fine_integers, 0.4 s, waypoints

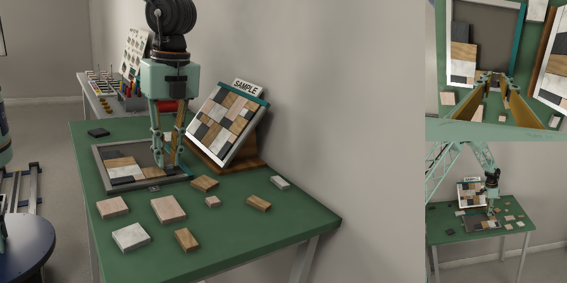R 551 -641 49, 0 1 -100, 100 0 0, 24. Base. Camera 309 -1283 384, 46 80 -38, 88 -47 8
55130,-64056,4895,-22175,-22195,-57,2399,0,0,0

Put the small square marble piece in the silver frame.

54898,-64231,4485,-22196,-22207,61,3426,0,13,2
